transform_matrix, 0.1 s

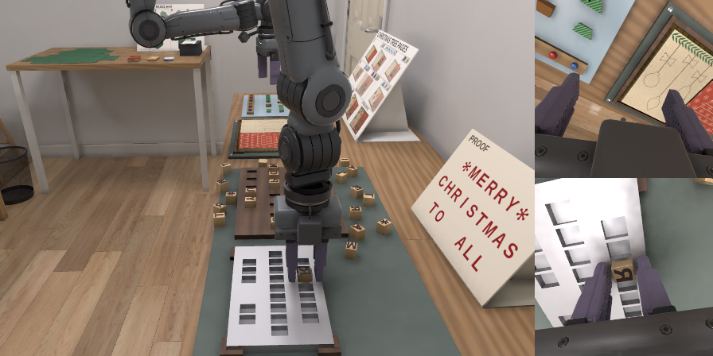R 132 -582 38, 0 0 -100, 94 -35 0, 31. L 395 242 148, 0 0 -100, 0 -100 0, 94. Base. Camera -122 -1081 465, 32 84 -43, 93 -36 -1
right matrix: 0.348 0.938 0.002 0.132 0.938 -0.348 0.001 -0.582 0.001 0.001 -1.000 0.038; gripper: 0.031
left matrix: 1.000 0.000 0.000 0.395 0.000 -1.000 0.000 0.242 0.000 0.000 -1.000 0.148; gripper: 0.094
base: 0.000 0.000 0.000

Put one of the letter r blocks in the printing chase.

right matrix: 0.348 0.938 0.002 0.132 0.938 -0.348 0.001 -0.582 0.001 0.001 -1.000 0.039; gripper: 0.036
